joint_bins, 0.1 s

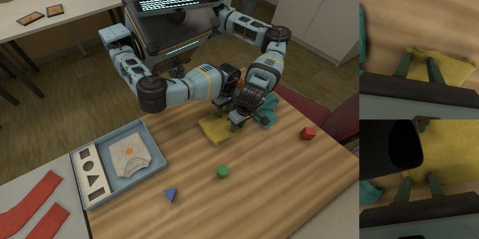R joints 134 5 -101 98 87 -83 93, 476 35 770, 16 -7 -99, -2 -100 6, 38. L joints 127 16 -94 82 93 -83 -114, 569 33 770, 0 -6 -100, 0 -100 6, 37. Torso joints 256. Base. Camera 813 -358 1456, -51 24 -83, 52 85 -6

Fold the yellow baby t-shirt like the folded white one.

128 128 128 128 128 128 128 75 128 128 128 128 128 128 128 76 128 128 128 128
